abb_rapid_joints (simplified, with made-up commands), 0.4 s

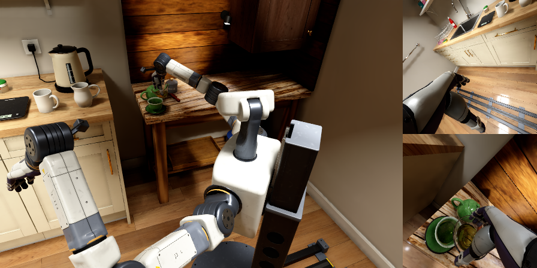R joints 101 45 -78 48 55 -86 38, 694 -521 134, -9 -5 -99, 76 -65 -4, 89, tips 15 -12 123, 21 94 125, 4 90 126, -12 88 122, -27 89 109. L joints 146 70 -99 93 97 -98 23, 465 418 308, 0 0 -100, -100 0 0, 96, tips 15 12 123, 21 -106 124, 4 -106 125, -13 -107 122, -28 -104 102. Torso joints 454. Base. Camera -82 726 838, 31 -76 -57, -92 -40 4
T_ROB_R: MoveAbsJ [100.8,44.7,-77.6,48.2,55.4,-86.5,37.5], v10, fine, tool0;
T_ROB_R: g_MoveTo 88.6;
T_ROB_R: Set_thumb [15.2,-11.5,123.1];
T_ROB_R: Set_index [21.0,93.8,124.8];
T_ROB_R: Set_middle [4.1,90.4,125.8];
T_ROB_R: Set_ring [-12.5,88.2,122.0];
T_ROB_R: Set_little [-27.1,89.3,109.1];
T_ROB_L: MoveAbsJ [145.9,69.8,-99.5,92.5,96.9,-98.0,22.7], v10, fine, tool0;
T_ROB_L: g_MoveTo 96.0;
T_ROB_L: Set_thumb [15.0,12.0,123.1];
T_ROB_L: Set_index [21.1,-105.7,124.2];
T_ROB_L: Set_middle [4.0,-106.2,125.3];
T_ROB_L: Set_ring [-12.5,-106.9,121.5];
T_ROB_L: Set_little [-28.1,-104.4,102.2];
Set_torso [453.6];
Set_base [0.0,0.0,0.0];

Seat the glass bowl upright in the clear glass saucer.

T_ROB_R: MoveAbsJ [98.8,49.3,-72.4,51.9,60.3,-82.7,40.7], v60, fine, tool0;
T_ROB_R: g_MoveTo 73.7;
T_ROB_R: Set_thumb [13.7,20.4,127.1];
T_ROB_R: Set_index [20.2,76.1,125.9];
T_ROB_R: Set_middle [4.9,75.7,124.3];
T_ROB_R: Set_ring [-11.8,86.5,121.8];
T_ROB_R: Set_little [-27.4,89.4,109.4];
Set_base [-0.1,-0.1,0.0];
